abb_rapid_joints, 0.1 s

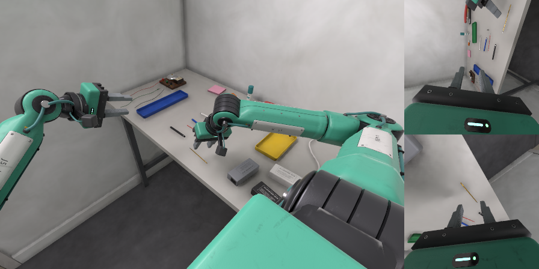R joints -6 75 1 129 -120 75 -114, 477 -432 71, 42 0 -91, 42 89 20, 42. L joints 67 -2 -56 74 -94 53 -129, 637 -266 241, 5 -91 -41, 14 41 -90, 36. Torso joints 554. Camera 114 -63 573, 53 -53 -66, -71 -71 0
T_ROB_R: MoveAbsJ [-6.0,75.1,1.5,128.7,-119.8,75.4,-114.4], vmax, fine, tool0;
T_ROB_R: g_MoveTo 41.9;
T_ROB_L: MoveAbsJ [67.5,-1.8,-56.1,73.5,-94.4,53.3,-129.1], vmax, fine, tool0;
T_ROB_L: g_MoveTo 36.0;
Set_torso [554.3];

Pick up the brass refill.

T_ROB_R: MoveAbsJ [-0.6,75.7,-5.2,127.6,-120.1,76.5,-122.9], vmax, fine, tool0;
T_ROB_L: MoveAbsJ [67.6,-3.9,-56.5,71.3,-94.2,52.4,-135.2], vmax, fine, tool0;
